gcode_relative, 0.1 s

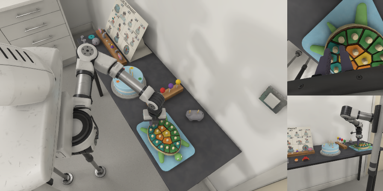R 558 151 848, 0 -1 -100, 100 -9 0, 20. Base. Camera 424 -318 1828, 9 56 -83, 99 -16 0

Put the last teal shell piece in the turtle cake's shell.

G91 G1 X6.3 Y-1.1 Z12.4 A0.0 B0.0 C0.0 S59.8
